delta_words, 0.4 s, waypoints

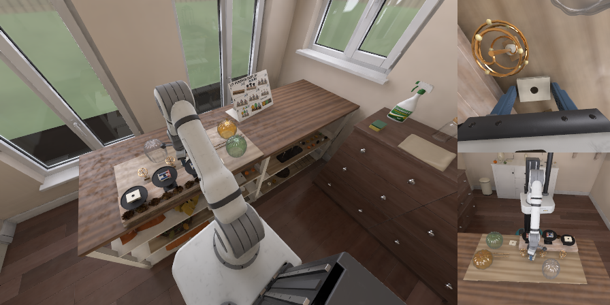R -276 763 597, 0 100 1, -21 -1 98, 66. Base. Head -40 49. Camera 791, 0 76 66, 100 0 0

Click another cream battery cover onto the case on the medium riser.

R down 2 tipaway 0 close 20 B500500500
